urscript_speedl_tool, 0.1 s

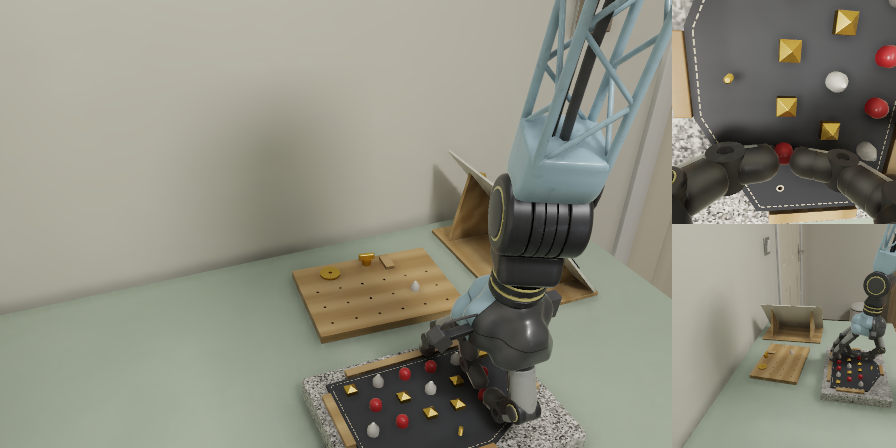R 184 593 578, -5 99 12, -36 -13 92, 7, tips 0 -16 158, 30 95 176, 0 14 161, -30 95 176. Camera 640, 0 52 86, 100 0 0

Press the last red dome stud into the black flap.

speedl(in_tool([-0.006, -0.016, 0.036, -0.15, 0.03, 0.01]), a=5)
rq_move(255)
set_thumb([0.000, 0.000, 0.000])
set_index([0.000, 0.000, 0.000])
set_middle([0.000, 0.000, 0.000])
set_ring([0.000, 0.000, 0.000])
